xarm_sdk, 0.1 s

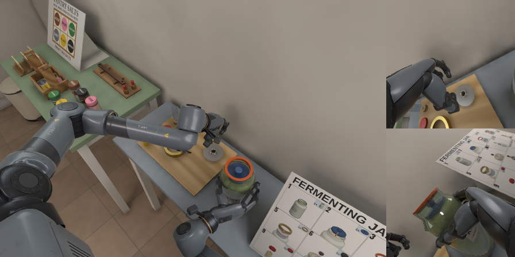R 544 62 909, 80 59 -9, 59 -80 1, 96, tips 17 -13 121, 29 109 122, 6 106 125, -18 106 121. L 609 238 915, -1 1 -100, -97 -26 1, 25, tips 17 -18 108, 27 -75 109, 6 -44 75, -13 -40 67. Base. Camera 244 -160 1630, 36 52 -77, 78 -62 -6
right.set_servo_cartesian([543.9, 62.1, 908.6, 175.1, -85.0, 41.4])
right.set_gripper_position(850)
right.move_thumb(16.9, -13.3, 121.4)
right.move_index(29.4, 109.4, 122.1)
right.move_middle(5.6, 105.8, 124.7)
right.move_ring(-17.9, 105.5, 120.9)
left.set_servo_cartesian([609.5, 237.9, 915.0, 179.5, 0.7, -75.0])
left.set_gripper_position(221)
left.move_thumb(17.3, -17.9, 107.7)
left.move_index(26.5, -74.8, 109.1)
left.move_middle(5.6, -44.1, 75.2)
left.move_ring(-13.1, -40.4, 67.2)
base.move(0.0, 0.0, 0.0)

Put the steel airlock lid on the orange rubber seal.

right.set_servo_cartesian([543.9, 62.4, 908.4, 175.6, -84.9, 41.0])
right.set_gripper_position(794)
right.move_thumb(17.7, 18.6, 124.4)
right.move_index(31.3, 85.4, 128.5)
right.move_middle(5.6, 88.8, 125.7)
right.move_ring(-21.9, 98.5, 122.9)
left.set_servo_cartesian([616.4, 258.2, 869.1, 179.9, 0.5, -76.5])
left.set_gripper_position(203)
left.move_thumb(17.3, -19.4, 107.1)
left.move_index(26.6, -72.9, 108.8)
left.move_middle(5.6, -44.1, 74.2)
left.move_ring(-13.2, -39.9, 66.6)
